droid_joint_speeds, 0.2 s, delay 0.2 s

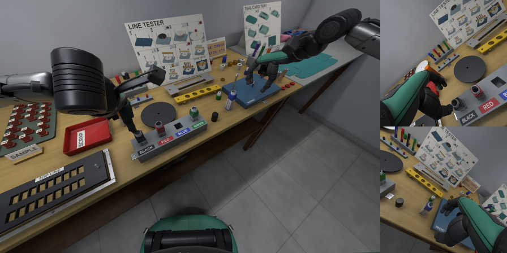R joints 98 67 -78 100 86 -63 7, 580 -266 152, -1 0 -100, 89 45 -1, 47, tips 15 16 124, 24 78 125, 7 78 125, -10 40 66, -21 39 59. L joints 109 57 -90 141 61 -103 107, 417 163 140, 3 0 -100, -88 -47 -2, 45, tips 15 -17 125, 24 -77 126, 7 -77 126, -10 -40 61, -22 -40 55. Torso joints 186. Base. Camera 169 -4 424, 62 -2 -78, -3 -100 0

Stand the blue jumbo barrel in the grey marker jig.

[-0.08, -0.25, -0.02, -0.16, -0.07, 0.10, -0.07, 0.51, 0.000, 0.000, 0.000, 0.000, 0.000, 0.000, 0.000, 0.000, 0.000, 0.000, 0.000, 0.000, 0.000, 0.000, 0.000, 0.03, 0.58, 0.19, -0.35, 0.20, 0.60, -1.31, 0.51, 0.000, 0.000, 0.000, 0.000, 0.000, 0.000, 0.000, 0.000, 0.000, 0.000, 0.001, 0.008, 0.004, 0.005, 0.012, 0.000, 0.000, 0.000, 0.00]
